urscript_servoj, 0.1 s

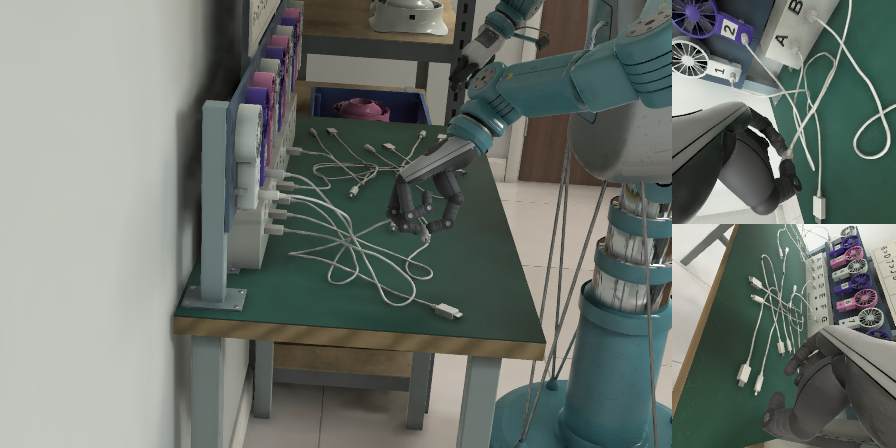R joints 87 99 -123 139 27 -23 3, 328 -325 101, 34 -20 -92, 51 86 0, 15, tips 18 26 106, 17 68 108, 7 43 74. L joints 62 75 -90 127 18 -82 74, 401 409 84, -9 40 -91, -97 -23 0, 0, tips 18 -36 106, 20 -57 108, 7 -45 62. Torso joints 293. Base. Camera 453 1626 605, 5 -92 -39, -99 -8 6
servoj([1.5261, 1.7359, -2.1393, 2.4201, 0.4789, -0.3937, 0.0443]) # right
rq_move(216) # right
set_thumb([0.018, 0.026, 0.106]) # right
set_index([0.017, 0.068, 0.108]) # right
set_middle([0.007, 0.043, 0.074]) # right
servoj([1.0870, 1.3008, -1.5652, 2.2158, 0.3060, -1.4246, 1.2934]) # left
rq_move(254) # left
set_thumb([0.018, -0.036, 0.106]) # left
set_index([0.020, -0.057, 0.108]) # left
set_middle([0.007, -0.045, 0.062]) # left
set_torso([0.293])
set_base([0.000, 0.000, 0.0000])

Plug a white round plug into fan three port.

rq_move(215) # right
set_thumb([0.018, 0.025, 0.106]) # right
servoj([1.1087, 1.3438, -1.5504, 2.2219, 0.3124, -1.2623, 1.1648]) # left
rq_move(255) # left
set_thumb([0.019, -0.045, 0.101]) # left
set_index([0.021, -0.047, 0.102]) # left
set_middle([0.007, -0.045, 0.063]) # left
